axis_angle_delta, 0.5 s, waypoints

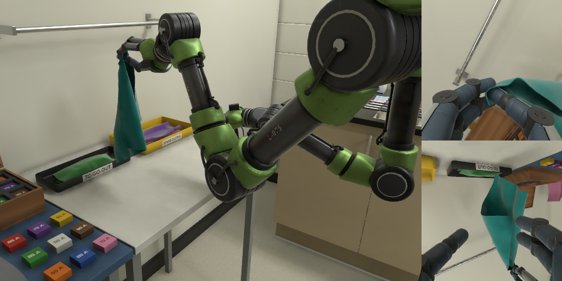R 599 -109 190, 81 56 -18, -57 82 0, 59, tips 0 -39 146, 12 38 147, -12 38 147. L 729 56 406, 100 -1 -7, -7 -42 -91, 0, tips 0 4 145, 12 -4 146, -12 0 147. Base. Camera -16 733 549, 52 -77 -37, -82 -57 2

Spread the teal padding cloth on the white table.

right position: 0.0 0.0 0.0; rotation: 0.87 0.48 0.11 0.1; gripper: 6.0; thumb: 0.0 0.0 0.0; index: 0.0 0.0 0.0; middle: 0.0 0.0 0.0
left position: 0.0 0.0 0.0; rotation: -0.99 0.15 -0.04 0.5; thumb: 0.0 -2.9 -2.0; index: 0.0 2.3 -1.4; middle: 0.0 2.4 -1.5
